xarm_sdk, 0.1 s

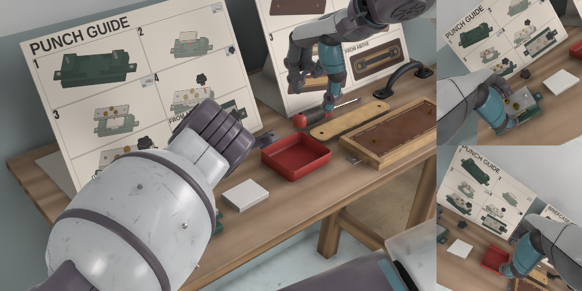R 636 -93 937, 0 0 -100, 100 2 0, 34, tips 22 18 153, 22 91 154, 9 54 92. L 626 190 804, 0 1 -100, -100 -4 0, 52, tips 22 -23 154, 34 -95 155, 9 -96 155. Camera 36 544 1442, 65 -48 -59, -58 -81 2
right.set_servo_cartesian([635.7, -93.1, 937.2, 180.0, 0.2, 91.3])
right.set_gripper_position(242)
right.move_thumb(21.7, 18.1, 153.5)
right.move_index(22.1, 90.7, 154.4)
right.move_middle(8.5, 54.1, 92.3)
left.set_servo_cartesian([626.0, 190.0, 804.5, 179.9, 0.4, -87.8])
left.set_gripper_position(373)
left.move_thumb(21.6, -23.3, 153.7)
left.move_index(34.1, -95.3, 155.1)
left.move_middle(8.7, -96.4, 154.9)

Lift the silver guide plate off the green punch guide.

right.set_servo_cartesian([635.8, -93.1, 937.1, 180.0, 0.2, 91.3])
right.set_gripper_position(239)
right.move_thumb(21.7, 21.4, 153.5)
right.move_index(21.9, 91.6, 154.6)
right.move_middle(8.5, 55.1, 92.8)
left.set_servo_cartesian([626.1, 190.0, 809.1, 179.9, 0.4, -87.9])
left.set_gripper_position(254)
left.move_thumb(22.1, -34.2, 151.7)
left.move_index(33.1, -86.2, 153.6)
left.move_middle(8.7, -89.4, 153.4)
